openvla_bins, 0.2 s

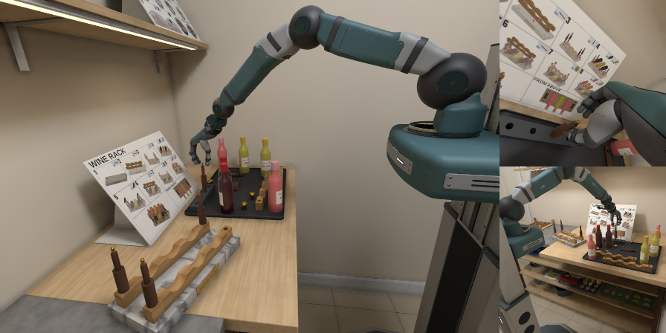R -186 -18 967, 4 94 34, -85 -14 50, 34, tips 15 22 125, 22 72 125, 4 72 125. Base. Camera 462, -4 -94 -34

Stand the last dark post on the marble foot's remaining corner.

129 147 135 128 128 128 92 128 128 128 128 128 128 128 128 128 128 128 128
